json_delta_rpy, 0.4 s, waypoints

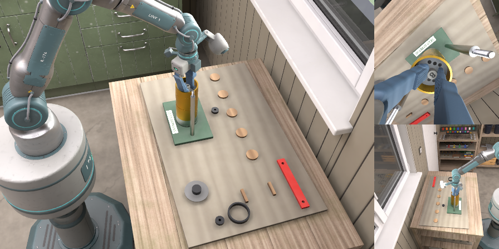R 543 171 200, 4 3 -100, 69 72 5, 19. Base. Camera 492 -837 1182, 3 64 -77, 100 -4 0

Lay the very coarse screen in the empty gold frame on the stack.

{"arm": {"position": {"x": 0.1, "y": 0.9, "z": 1.9}, "rotation": {"roll": 0.3, "pitch": 0.1, "yaw": 0.0}, "grip": 0.37}, "base": {"forward": 0.3, "left": 0.9, "turn_left": 0.0}}
